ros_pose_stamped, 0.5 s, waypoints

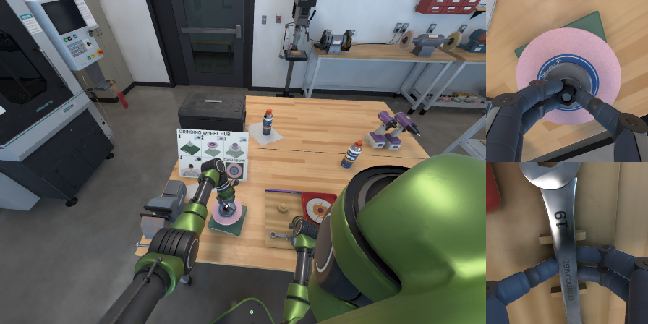R 271 -423 926, -4 2 -100, -82 57 5, 16, tips 0 -17 129, 12 16 130, -12 16 130. L 526 -188 1043, 4 2 -100, -95 -31 -5, 16, tips 0 18 145, 12 -14 146, -12 -15 146. Base. Camera 104 -42 1835, 59 -33 -74, -49 -87 0
right_pose: {position: {x: 0.2708, y: -0.4229, z: 0.9257}, orientation: {x: 0.466, y: -0.885, z: -0.019, w: 0.015}}
right_gripper: {position: 0.0158}
right_thumb: {thumb_x: 0.0000, thumb_y: -0.0166, thumb_z: 0.1287}
right_index: {index_x: 0.0115, index_y: 0.0162, index_z: 0.1303}
right_middle: {middle_x: -0.0115, middle_y: 0.0164, middle_z: 0.1299}
left_pose: {position: {x: 0.5264, y: -0.1877, z: 1.0434}, orientation: {x: -0.808, y: 0.588, z: -0.012, w: 0.019}}
left_gripper: {position: 0.0155}
left_thumb: {thumb_x: 0.0000, thumb_y: 0.0183, thumb_z: 0.1449}
left_index: {index_x: 0.0115, index_y: -0.0136, index_z: 0.1460}
left_middle: {middle_x: -0.0115, middle_y: -0.0150, middle_z: 0.1462}
base: {forward: 0.0000, left: 0.0000, turn_left: 0.000}

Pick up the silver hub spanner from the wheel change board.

right_pose: {position: {x: 0.2703, y: -0.4224, z: 0.9264}, orientation: {x: 0.466, y: -0.885, z: -0.019, w: 0.015}}
right_gripper: {position: 0.0010}
right_thumb: {thumb_x: 0.0000, thumb_y: -0.0122, thumb_z: 0.1263}
right_index: {index_x: 0.0115, index_y: 0.0124, index_z: 0.1287}
right_middle: {middle_x: -0.0115, middle_y: 0.0135, middle_z: 0.1285}
left_pose: {position: {x: 0.5265, y: -0.1876, z: 1.0437}, orientation: {x: -0.999, y: 0.030, z: 0.000, w: 0.024}}
left_gripper: {position: 0.0212}
left_thumb: {thumb_x: 0.0000, thumb_y: 0.0194, thumb_z: 0.1449}
left_index: {index_x: 0.0115, index_y: -0.0185, index_z: 0.1462}
left_middle: {middle_x: -0.0115, middle_y: -0.0187, middle_z: 0.1463}
